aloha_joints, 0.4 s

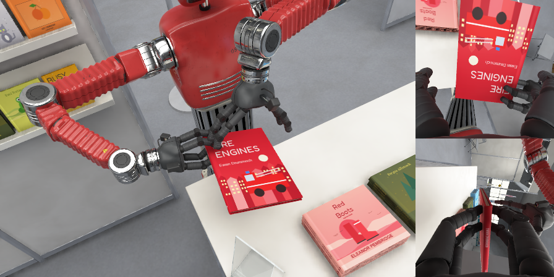R joints -51 108 43 112 11 46 69, 459 -185 202, 16 98 -11, -14 13 98, 4, tips 19 -8 145, 18 12 146, -18 10 145, -18 -10 145. L joints 124 4 -97 72 -62 79 -23, 519 -110 254, 20 -24 -95, -3 -97 24, 126, tips 18 95 132, 18 -94 133, -18 -95 133, -18 95 133. Torso joints 566. Camera 972 -319 842, -64 15 -75, 40 90 -16
[2.167, 0.065, -1.697, 1.248, -1.089, 1.373, -0.396, 1.00, 0.018, 0.095, 0.132, 0.018, -0.094, 0.133, -0.018, -0.095, 0.133, -0.018, 0.095, 0.133, -0.886, 1.888, 0.753, 1.951, 0.196, 0.805, 1.198, 0.03, 0.019, -0.008, 0.145, 0.018, 0.012, 0.146, -0.018, 0.010, 0.145, -0.018, -0.010, 0.145, 0.566]

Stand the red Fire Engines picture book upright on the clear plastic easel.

[2.227, 0.075, -1.658, 1.200, -1.043, 1.459, -0.424, 1.00, 0.018, 0.101, 0.127, 0.018, -0.103, 0.128, -0.018, -0.102, 0.128, -0.018, 0.102, 0.128, -1.006, 1.833, 0.790, 2.074, 0.839, 0.617, 0.773, 0.00, 0.019, 0.021, 0.125, 0.018, -0.032, 0.112, -0.018, -0.033, 0.112, -0.018, 0.032, 0.113, 0.567]
